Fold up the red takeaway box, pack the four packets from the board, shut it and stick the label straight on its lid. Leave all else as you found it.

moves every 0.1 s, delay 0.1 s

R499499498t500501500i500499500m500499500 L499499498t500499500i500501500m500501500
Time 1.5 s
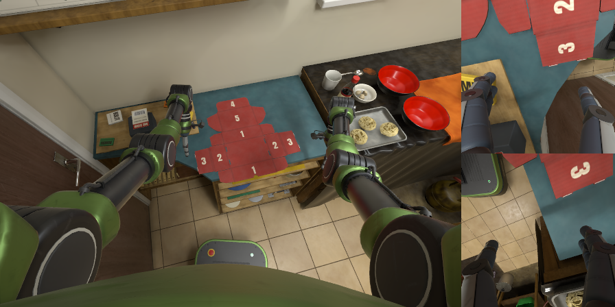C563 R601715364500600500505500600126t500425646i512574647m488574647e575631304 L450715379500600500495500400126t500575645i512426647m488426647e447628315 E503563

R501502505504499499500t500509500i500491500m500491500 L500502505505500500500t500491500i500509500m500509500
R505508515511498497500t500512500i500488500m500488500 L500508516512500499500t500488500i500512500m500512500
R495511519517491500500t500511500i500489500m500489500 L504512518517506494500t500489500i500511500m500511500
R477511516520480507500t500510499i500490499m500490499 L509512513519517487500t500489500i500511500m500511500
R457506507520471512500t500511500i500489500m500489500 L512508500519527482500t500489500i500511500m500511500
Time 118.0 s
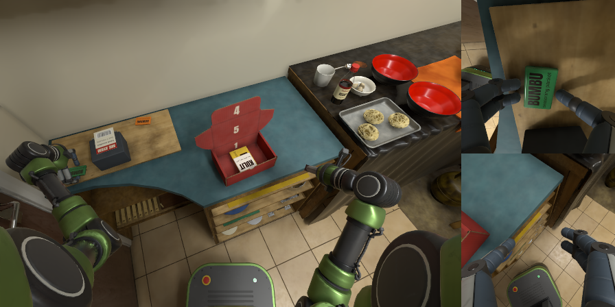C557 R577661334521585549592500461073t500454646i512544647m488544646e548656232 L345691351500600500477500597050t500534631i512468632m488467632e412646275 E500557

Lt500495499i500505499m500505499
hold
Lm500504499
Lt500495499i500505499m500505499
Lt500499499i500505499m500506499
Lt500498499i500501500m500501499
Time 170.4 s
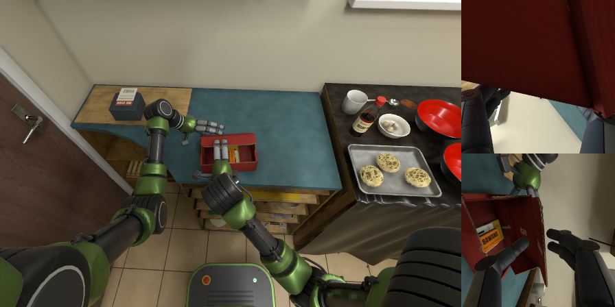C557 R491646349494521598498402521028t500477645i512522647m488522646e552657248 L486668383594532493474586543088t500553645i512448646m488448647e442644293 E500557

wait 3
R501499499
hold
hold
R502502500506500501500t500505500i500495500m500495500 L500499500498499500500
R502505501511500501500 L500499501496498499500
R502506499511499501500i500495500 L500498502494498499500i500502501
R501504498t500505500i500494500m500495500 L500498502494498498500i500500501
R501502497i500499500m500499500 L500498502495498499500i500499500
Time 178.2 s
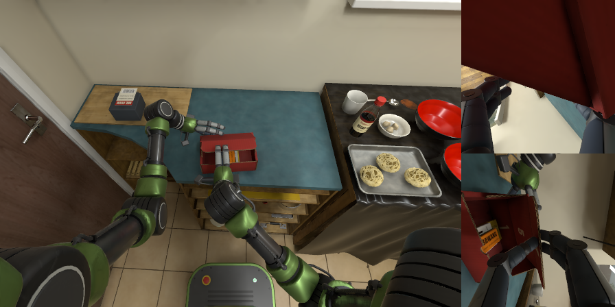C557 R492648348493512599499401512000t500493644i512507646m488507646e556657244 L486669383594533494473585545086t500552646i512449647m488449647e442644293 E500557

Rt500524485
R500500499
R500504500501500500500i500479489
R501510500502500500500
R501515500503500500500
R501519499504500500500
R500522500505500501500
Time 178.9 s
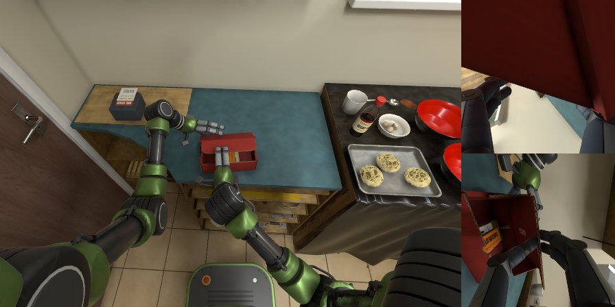C557 R492650349493510599499401510000t500493644i512507646m488507646e558657243 L486669384594533494473585545086t500553646i512449647m488449647e442644293 E500557

R500523501505500501500
R500523503505500500500
R500522505504500500500 Lt500499500
R500522507504500500500
R500520508503500500500 Lt500498500
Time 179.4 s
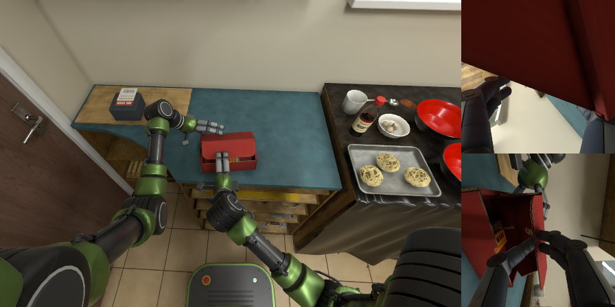C557 R492658349493503600500400502000t500492645i512506645m488506645e561656241 L486668384594533495473585545088t500554645i512449647m488449647e442644294 E500557

R500515507502500500500 Lt500497500
Rt500528483i500481491m500480490
Lt500495501
Lt500494501
Lt500493501
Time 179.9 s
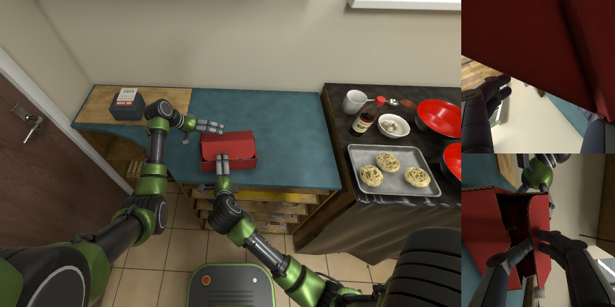C557 R491662350493498600500400498000t500490646i512506645m488506645e562656240 L486668385594533495473584546089t500556645i512449647m488449647e442644294 E500557

hold
R501504504t500525485i500484493m500483492 Lt500495501i500502500m500502500
R501505505t500523487i500486494m500485494 Lt500491501i500505500m500506500
R501508506t500512494i500493497m500492497 Lt500486500i500509500m500510500
R500510508t500501500i500499500m500499500 L501502497499500501500t500484500i500510500m500510500
R500511509496501499500t500499500i500501500m500501500 Lt500496500i500497500m500496500
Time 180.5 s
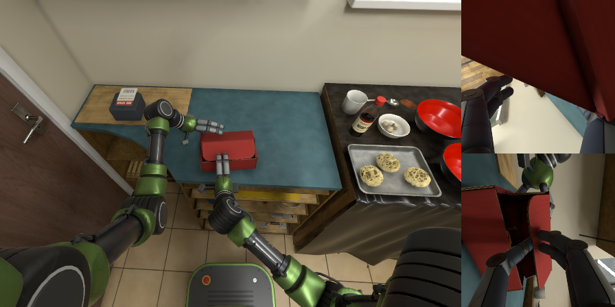C557 R492663351493498600500400498001t500489646i512507645m488507645e562656240 L486668385594533495473584546081t500554645i512455647m488456647e442644293 E500557

R500510509492501499500t500499499i500503501m500503501
R500508507487501499500t500500498i500503500m500503500 L501499496500500501500
R501507506481500499500t500497498i500506500m500507500 L501500497
R501505506477500499500t500497497i500507500m500507500 Lt500497501
R500503505474500499500i500507501m500506500
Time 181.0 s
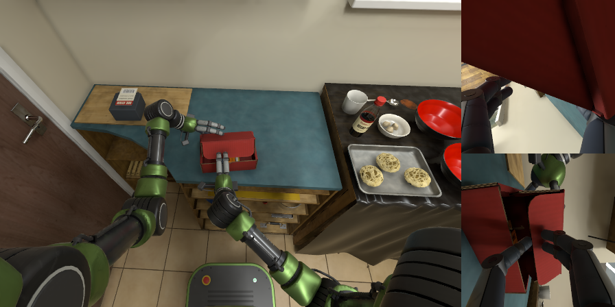C557 R492666353494511599499401511016t500482646i512515645m488515646e557657243 L486669384594534495472584547085t500553645i512451647m488451647e442644293 E500557

R500501504474500498500t500499499m500505500 Lt500496501
R500498503475500498500t500500501i500504502m500504501 Lt500496500
R500497503476500498500m500500501
R500496503477500499500m500498501
R500496502481500499500
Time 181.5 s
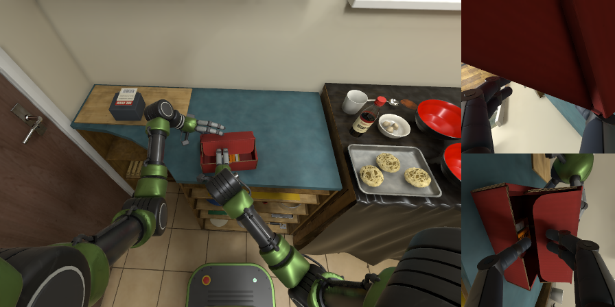C557 R492668354494543590497410543023t500480646i512521647m488520647e548656252 L486669384594535495472584547084t500551646i512451647m488451647e442644292 E500557

R500497501487500499500i500500501m500498500
hold
Ri500500501
hold
hold
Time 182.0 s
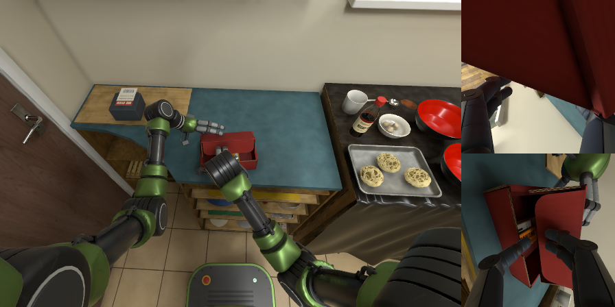C557 R491667354494556583496417555021t500480646i512519647m488518647e545656257 L486669384594535495472584547084t500551646i512451647m488451647e442644292 E500557

R501502498499500500500t500498500i500504500m500503500 L501501496505501501500i500499500m500499500
R501505496498500500500 L501502494510502502500
R501509494t500498500i500505500 L501502493512503503500
R501511494 L501502493512503503500
R501514495 L501502494511502503500
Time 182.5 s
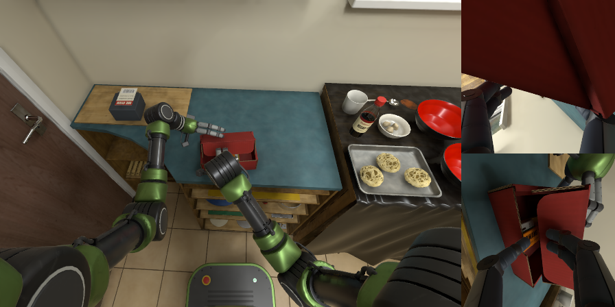C557 R492669353494557582496418557024t500479645i512521646m488520647e546656256 L486669383593537497471577556083t500550646i512450647m488450647e442646289 E500557

R501516496 L501504494511502503500i500501500
R501517496t500495501m500501500 L501504494511502503500
R501517496t500490502 L501504494511502503500t500499500
R501513492501500500500t500485504 L501505495511502503500
R501509486503500500500t500480506i500505502m500502500 L501505496511502503500m500501500
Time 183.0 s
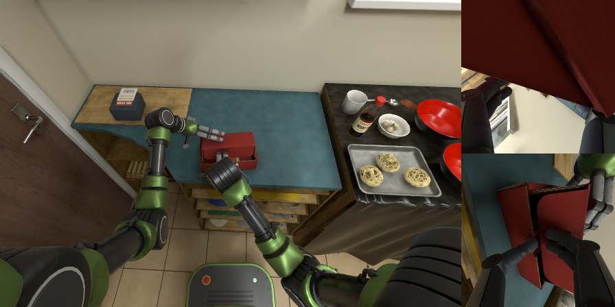C557 R492675351494557582496418557023t500480644i512521646m488520646e548656254 L486671382591541500470567568082t500549646i512450647m488450647e443649284 E500557

R501499481507500501500t500496501m500501500 L501504496513501503500
R502494475510500501500t500502500 L501505494515501503500i500501500m500501500
R502491472513500501500 L501507493518501504500t500501500i500504500m500501500
R503489470515500501500i500498500 L501508493520501505500t500499500m500502500
R502487472516500501500i500497499 L501509494522500505500t500496500m500503500
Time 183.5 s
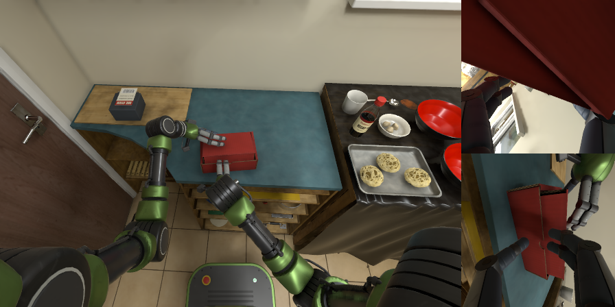C557 R492673342494545589497411545028t500477646i512524648m488521646e556657244 L486673380589544507468551580081t500549646i512450646m488451647e443652276 E500557

R502487475516500501500 L500509495522500505500t500492500i500505500m500505500
R501487480515500501500i500498499 L500509496519500504500t500490499i500508500m500507500
R501488484513500501500 L500507496515500503500t500502500i500503500m500499500
R501491490509500501500 Lt500505500m500498500
R501495494 Lt500506500i500503501
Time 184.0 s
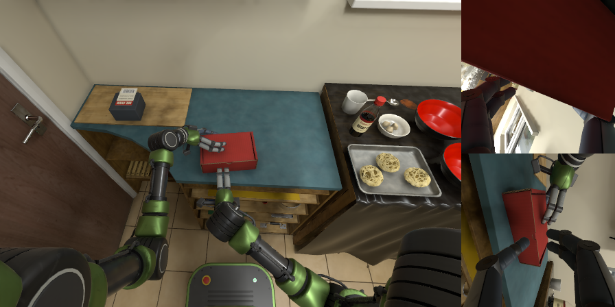C557 R493668335494527596498404527027t500477646i512522647m488521646e565656239 L486675380587545518466529589076t500546646i512451646m488454647e444654268 E500557

Lt500503500
Lt500501500i500504501m500499500
L500505498501500501500t500499500
hold
hold
R524501505499491499500 L497487501i500505500
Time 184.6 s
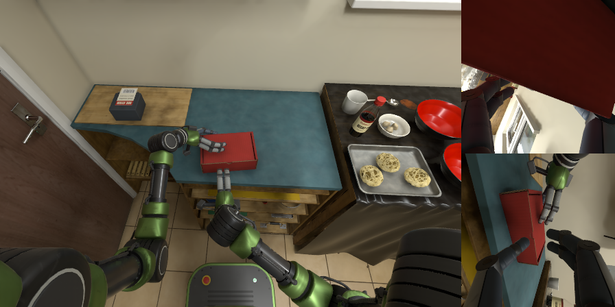C557 R493667334493526596498403526027t500477646i512521646m488521646e566656238 L486675380587545519466529589079t500548645i512451647m488453647e444654268 E500557

R547502510499482499500 L493469504
R567498512497478499500 L487452506i500505500
R573493511496480501500 L485445505501499500500t500496500i500504500m500503500
R568489512494483502500 L493454498494494494500t500495500i500505500m500505500
R562489515492484503500 L505466492485487486500t500495500i500505500
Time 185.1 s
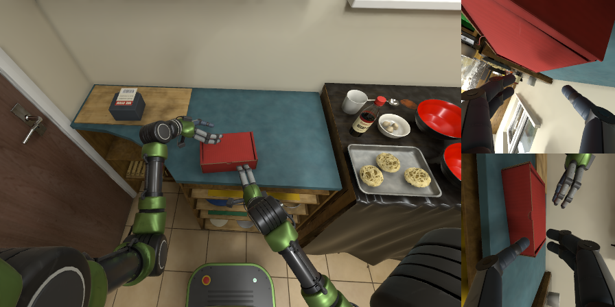C557 R514667339471531590492405530027t500477646i512521646m488521646e568652219 L482660381587545520465529589072t500546645i512458647m488455647e442653271 E500557

R556489521491483504500 L516476489477482480500t500495500i500505500m500505500
R555489528492479506500 L520478489474477476500t500495500i500505500m500505500
R556487533495475508500 L520477490472475474500t500495500i500505500m500505500
R560485536499472509500 L517476491471472472500t500495500i500505500m500505500
R564482536504472509500 L513473492470470470500t500495500i500505500m500505500
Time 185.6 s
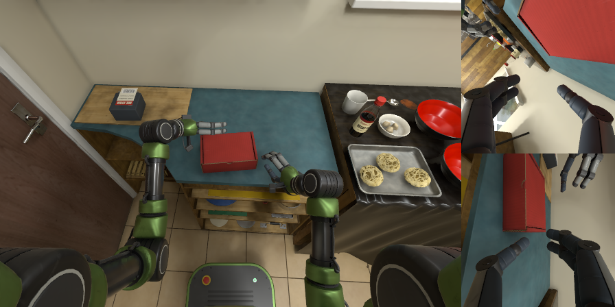C557 R536663350443535574490407536027t500477646i512521646m488521646e552656235 L489650378590526535458568560058t500538645i512465647m488462647e445654267 E500557

R567480535508474509500 L508473493470468469500t500495500i500505500m500505500
R568479533511477508500 L503473494470467468500t500495500i500505500m500505500
R568479531513480507500 L498474494470467468500t500495500i500505500m500505500
R568479530515483506500 L494476493470467467500t500495500i500505500m500505500
R568480529516486505500 L491478492470467467500t500495500i500505500m500505500
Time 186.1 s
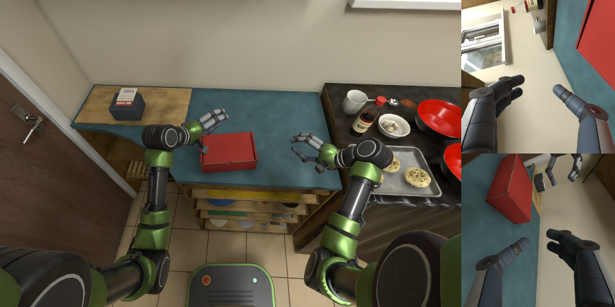C557 R562655363419518555491402520027t500477646i512521646m488521646e565654264 L490639376574510566479597509044t500531646i512472647m488469647e445655261 E500557

R565482527517489504500 L489481491470468467500t500495500i500505500m500505500
R547487518513493502500 L488484490470468467500t500495500i500505500m500505500
R526493509 L488487489470469467500t500495500i500505500m500505500
R509497502 L489491487469469467500t500495500i500505500m500505500
L489494485469469467500t500495500i500505500m500505500
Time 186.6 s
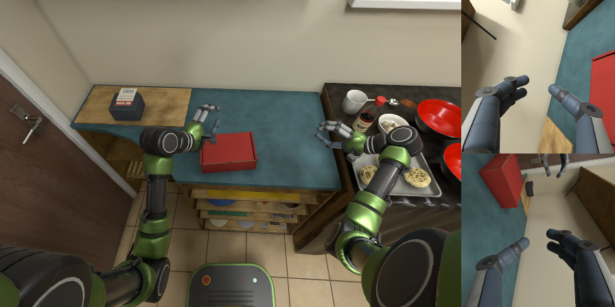C557 R579650370413507548494400503027t500477646i512521646m488521646e576649276 L485633373545515588529591469029t500524645i512479647m488476647e445656258 E500557

R499499499500500500500 L491499484468469468500t500495500i500505500m500505500
L495503483468469468500t500495500i500505500m500505500
L499506482467469469500t500495500i500505500m500505500
L503508481467469469500t500495500i500505500m500505500
L507511479467469469500t500495500i500505500m500505500
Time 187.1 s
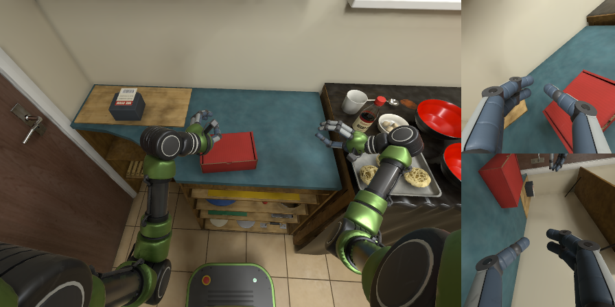C557 R580650370413507548494400503027t500477646i512521646m488521646e577649276 L483634367518542589577550461015t500516645i512486647m488483647e446656258 E500557

L511512479467469469500t500495500i500505500m500505500
L517513478467468469500t500495500i500505500m500505500
L522513478466468469500t500495500i500505500m500505500
R499499499 L529513477466468469500t500495500i500506500m500505500
L535512477467469469500t500495500m500506500
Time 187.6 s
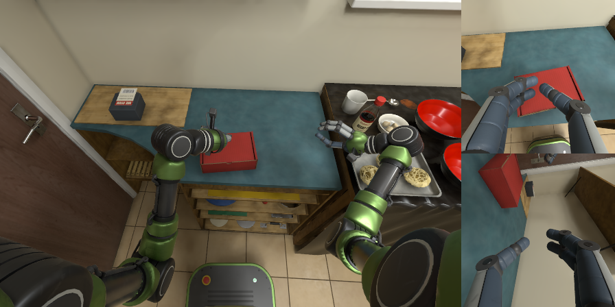C557 R579650370413507548494400503027t500477646i512521646m488521646e577649276 L490640358508574567599499490000t500509646i512493647m488490647e448656260 E500557

L541510477468469469500t500496500m500506500
L547508477468469468500t500493497i500506498m500506498
L553504478468469467500t500485492i500512494m500512494
L555501480470471467500t500482490i500514493m500513493
L542499486479479476500t500482490i500515492m500514493
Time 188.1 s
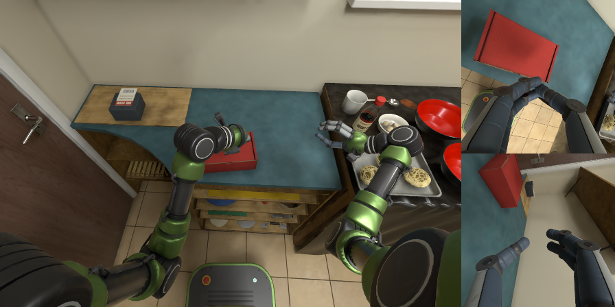C557 R579650370413507548494400503027t500477646i512521646m488521646e577649276 L507644350520590539588466534000t500503644i512497646m488497646e451655262 E500557

L524499492t500489494i500510495m500509496
L509499496496496494500t500497498i500504498m500503499
Lt500502501i500499500m500499501
Li500500499m500499500
Li500501500
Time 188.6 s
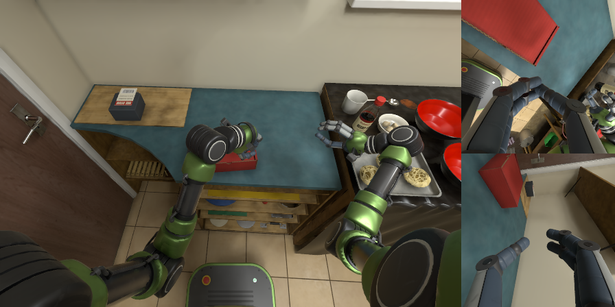C557 R579650370413507548494400503027t500477646i512521646m488521646e577649276 L516644347531591529575458551000t500504644i512496646m488496646e453655263 E500557

hold
R499499499
R498499499 L497500499
Li500501499
hold
R498499499
Lm500501500
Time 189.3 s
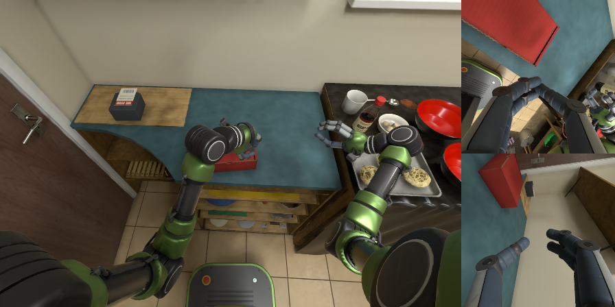C557 R579650370413507548494400503027t500477646i512521646m488521646e576649276 L515644347531591529575458551000t500504644i512496646m488495646e453655263 E500557

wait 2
L499499499 B501502502
B505507507
B511515515
B518524524
B523533533
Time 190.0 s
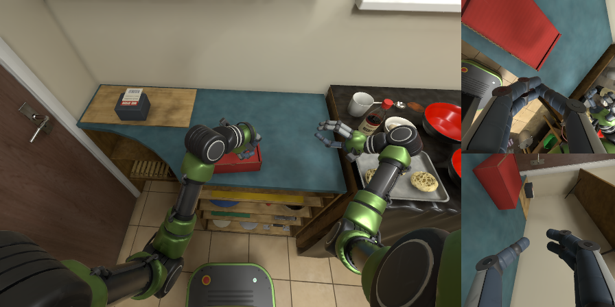C557 R578650371413506548494400503027t500477646i512521646m488521646e574649278 L514644348530591529575458551000t500504644i512496646m488495646e451655264 E500557

B528540540
B532546546
B535551551
B537555555
B539558558
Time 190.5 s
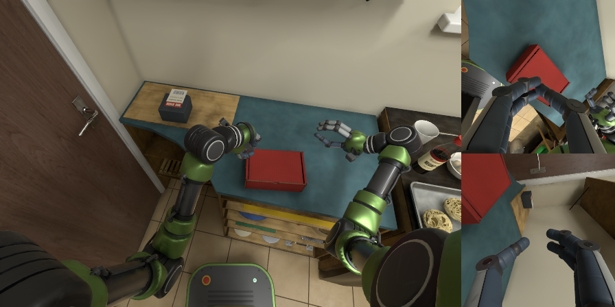C557 R578650370413507548494400503027t500477646i512521646m488521646e576649276 L515644347530591529575458551000t500504644i512496646m488495646e452655262 E500557

B540560560
B540561560
B539560559
B538557557
B536553554
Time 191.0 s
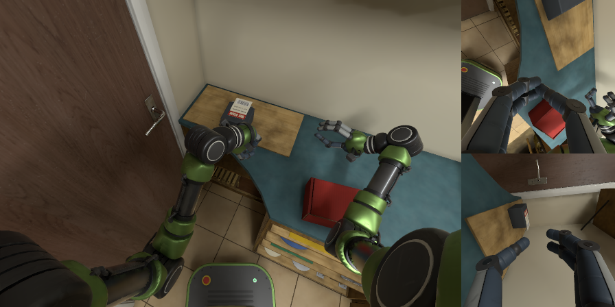C557 R579650370413507548494400503027t500477646i512521646m488521646e577649275 L515644347531591529575458551000t500504644i512496646m488495646e453655262 E500557

B533548548
B529542542
B525535536
B520527529
B514519520
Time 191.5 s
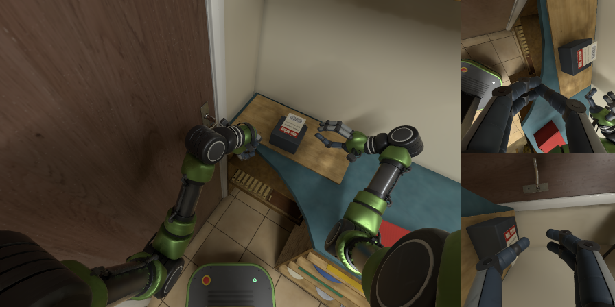C557 R579650369413507548494400503027t500477646i512521646m488521646e578649275 L516644346531591529575458551000t500504644i512496646m488495646e454655262 E500557

B508511511
hold
hold
hold
hold
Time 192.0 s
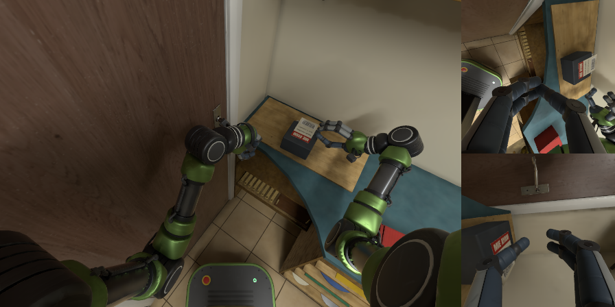C557 R579650370413507548494400503027t500477646i512521646m488521646e576649276 L515644347531591529575458551000t500504644i512496646m488495646e452655263 E500557

hold
hold
Li500502499
hold
hold
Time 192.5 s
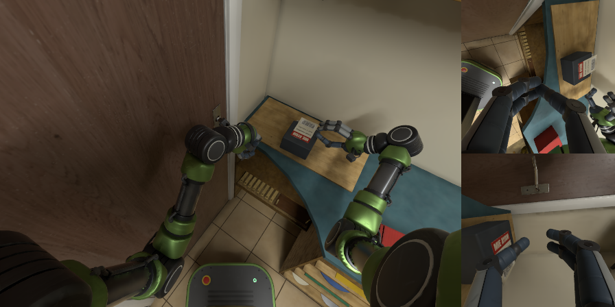C557 R579650370413507548494400503027t500477646i512521646m488521646e577649276 L515644347531591529575458551000t500504644i512496646m488495646e453655262 E500557

R514507512497500501500
R529515525494501502500
R542522535492501502500
R546526538493501501500
R543532536496501498500
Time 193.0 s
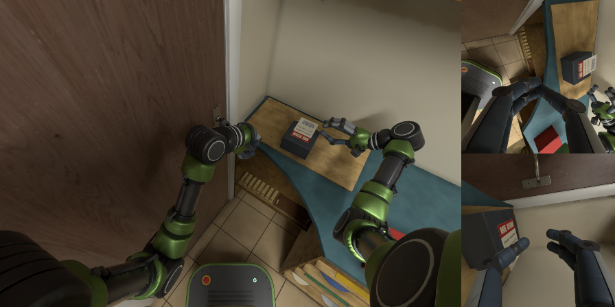C557 R590656379413508548496401510027t500477646i512521646m488521646e585642286 L515644347531591529575458551000t500504644i512496646m488495646e453655263 E500557

R535537533501500495500
R515541530505500496500
R495540528508500498500
R486529519
R488516511504501500500
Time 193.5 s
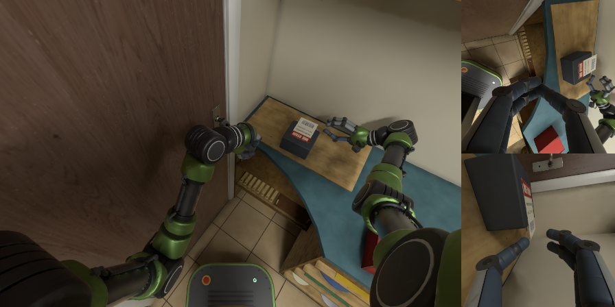C557 R596671392413507548494400505027t500477646i512521646m488521646e593630298 L515644347531591529575458551000t500504644i512496646m488495646e452655262 E500557

R495505503
hold
hold
hold
R491500503
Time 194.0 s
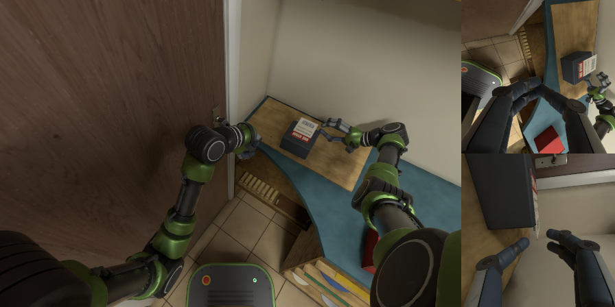C557 R595673393413507549494400503027t500477646i512521646m488521646e592630298 L515644347531591529575458551000t500504644i512496646m488495646e452655262 E500557

R483500507
R476501510
R475500511
R482500508
hold
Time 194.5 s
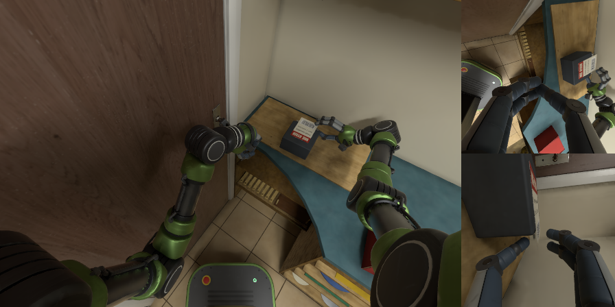C557 R589673396413507549494400503027t500477646i512521646m488521646e590631299 L515644347531591529575458551000t500504644i512496646m488495646e453655262 E500557

hold
Rt500505500i500496500m500496500
Ri500495500m500495500
Rt500505500
Rt500505500i500495500m500495500
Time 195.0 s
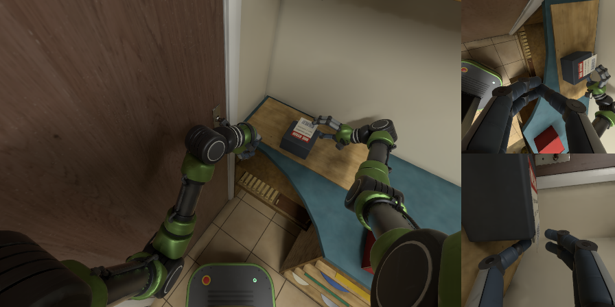C557 R587673397413507549494400503018t500482646i512517646m488517647e589631299 L515644347531591529575458551000t500504644i512496646m488495646e452655262 E500557

Rt500505500i500495500m500495500
Rt500505500i500495500m500495500
Rt500505500i500495500m500495500
Rt500505500i500495500m500495500
Rt500505500i500495500m500495500
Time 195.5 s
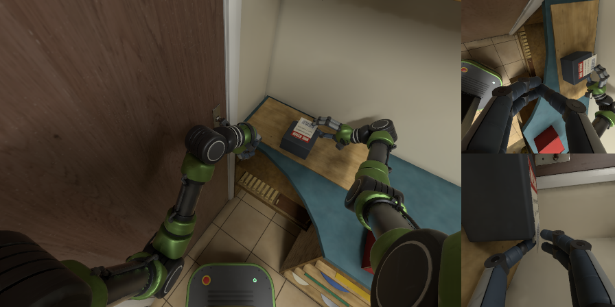C557 R587673397413507549494400503004t500489646i512511647m488511647e589631299 L515644347531591529575458551000t500504644i512496646m488495646e453655262 E500557

Rt500506500i500495500m500495500
Rt500504500i500495500m500495500
Rt500503499i500498499m500498499
Rt500506496i500496497m500496497
Rt500509495i500494497m500494497
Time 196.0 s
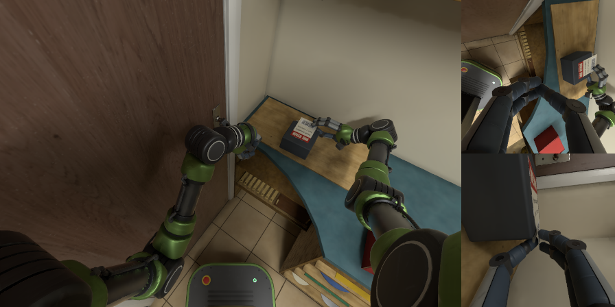C557 R587673397413507549494400503000t500493646i512508647m488508647e589631299 L515644347531591529575458551000t500504644i512496646m488495646e452655262 E500557

Ri500494497m500494497
hold
Ri500494498
Rm500494498
R499497498
R500491499
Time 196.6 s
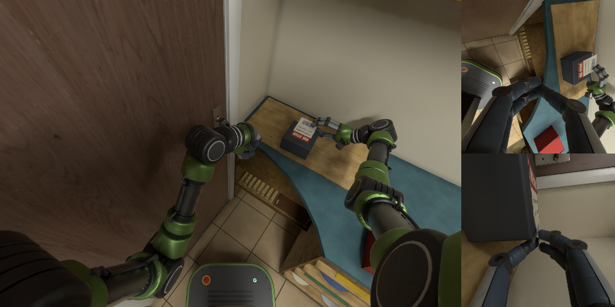C557 R587673397413507549494400503000t500494645i512507646m488507646e589631299 L515644347531591529575458551000t500504644i512496646m488495646e453655262 E500557

R500483500
R500475500
R500470500
R499466498
R498464497
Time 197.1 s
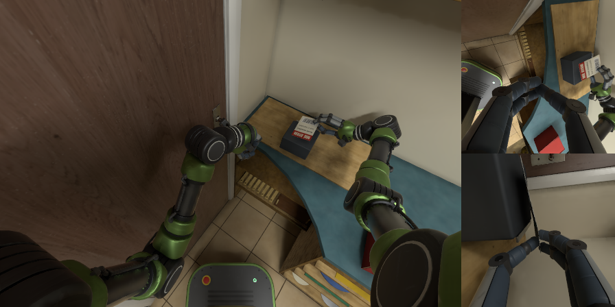C557 R587666397413507549494400503000t500494645i512507646m488507646e588633298 L515644347531591529575458551000t500504644i512496646m488495646e453655262 E500557

R498472497
R498483498
hold
hold
hold
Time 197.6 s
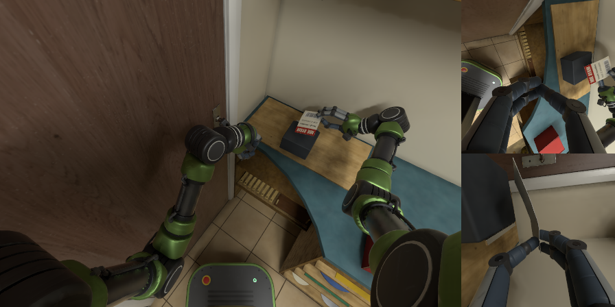C557 R587658397413507549494400503000t500494645i512507646m488507646e587634297 L515644347531591529575458551000t500504644i512496646m488495646e453655262 E500557

hold
R495487488496506497500
R491476476492512494500
R481470465493517489500
R469473458500519484500
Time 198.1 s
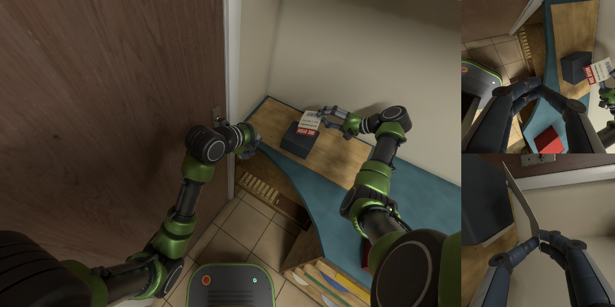C557 R586654393417513555491401509000t500494645i512507646m488507646e582640290 L515644347531591529575458551000t500504644i512496646m488495646e452655262 E500557

R456480457508519480500
R447487458514518478500
R442490461517519478500
R440493463518520480500
R440494462519522485500
